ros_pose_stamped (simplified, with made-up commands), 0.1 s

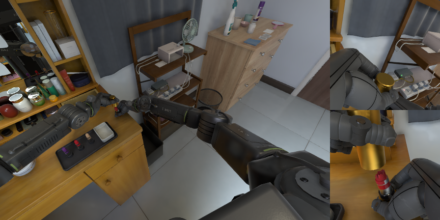R 659 2 12, -6 76 -64, 100 8 0, 0, tips 17 32 102, 15 41 101, 5 39 51, -8 35 48, -18 34 43. L 658 -18 105, 8 -87 -50, -100 -9 0, 0, tips 17 -32 102, 15 -41 102, 5 -40 53, -8 -35 48, -18 -35 43. Base. Camera 128 -31 568, 62 -26 -74, -39 -92 0
right_pose: {position: {x: 0.6587, y: 0.0025, z: 0.0122}, orientation: {x: -0.615, y: -0.666, z: -0.288, w: 0.308}}
right_gripper: {position: 0.0000}
right_thumb: {thumb_x: 0.0174, thumb_y: 0.0325, thumb_z: 0.1022}
right_index: {index_x: 0.0149, index_y: 0.0407, index_z: 0.1013}
right_middle: {middle_x: 0.0052, middle_y: 0.0392, middle_z: 0.0515}
right_ring: {ring_x: -0.0082, ring_y: 0.0347, ring_z: 0.0478}
right_little: {little_x: -0.0180, little_y: 0.0344, little_z: 0.0434}
left_pose: {position: {x: 0.6577, y: -0.0183, z: 0.1053}, orientation: {x: 0.638, y: -0.583, z: 0.371, w: 0.339}}
left_gripper: {position: 0.0000}
left_thumb: {thumb_x: 0.0172, thumb_y: -0.0318, thumb_z: 0.1021}
left_index: {index_x: 0.0150, index_y: -0.0414, index_z: 0.1016}
left_middle: {middle_x: 0.0050, middle_y: -0.0399, middle_z: 0.0527}
left_ring: {ring_x: -0.0081, ring_y: -0.0347, ring_z: 0.0477}
left_little: {little_x: -0.0183, little_y: -0.0345, little_z: 0.0430}
base: {forward: 0.0000, left: 0.0000, turn_left: 0.000}

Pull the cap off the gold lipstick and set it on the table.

right_pose: {position: {x: 0.6579, y: 0.0023, z: 0.0120}, orientation: {x: -0.615, y: -0.667, z: -0.287, w: 0.308}}
right_thumb: {thumb_x: 0.0144, thumb_y: 0.0625, thumb_z: 0.0861}
right_index: {index_x: 0.0189, index_y: 0.0227, index_z: 0.0903}
right_middle: {middle_x: 0.0059, middle_y: 0.0373, middle_z: 0.0530}
right_ring: {ring_x: -0.0082, ring_y: 0.0346, ring_z: 0.0477}
right_little: {little_x: -0.0180, little_y: 0.0352, little_z: 0.0426}
left_pose: {position: {x: 0.6581, y: -0.0185, z: 0.1145}, orientation: {x: 0.638, y: -0.584, z: 0.371, w: 0.339}}
left_thumb: {thumb_x: 0.0153, thumb_y: -0.0590, thumb_z: 0.0871}
left_index: {index_x: 0.0191, index_y: -0.0213, index_z: 0.0895}
left_middle: {middle_x: 0.0058, middle_y: -0.0381, middle_z: 0.0529}
left_ring: {ring_x: -0.0081, ring_y: -0.0357, ring_z: 0.0467}
left_little: {little_x: -0.0179, little_y: -0.0340, little_z: 0.0435}
